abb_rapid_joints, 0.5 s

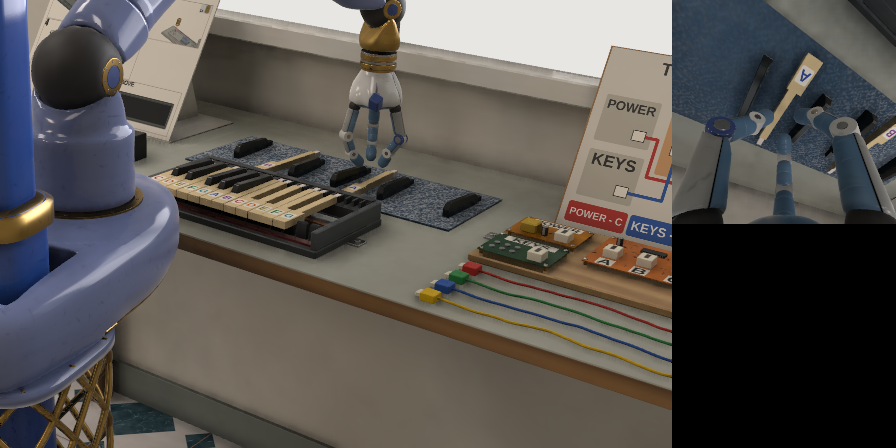R joints 3 58 -40 73 37 63 -123, 580 -236 56, -1 1 -100, 23 97 0, 28, tips 0 -22 146, 19 11 147, -19 11 146. Torso joints 515. Base. Camera -1140 -750 611, 89 29 -35, 33 -94 5
MoveAbsJ [2.6,57.7,-39.5,72.8,37.2,63.0,-122.7], vmax, fine, tool0;
g_MoveTo 28.4;
Set_thumb [0.0,-22.1,146.5];
Set_index [19.5,10.8,147.1];
Set_middle [-19.1,11.5,146.3];
Set_torso [515.4];
Set_base [0.0,0.0,0.0];

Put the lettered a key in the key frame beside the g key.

MoveAbsJ [2.1,58.4,-40.4,73.4,38.7,62.2,-123.6], vmax, fine, tool0;
Set_thumb [0.0,-23.0,146.5];
Set_index [19.3,10.7,147.0];
Set_middle [-19.4,11.6,146.9];
Set_base [0.1,0.0,0.0];
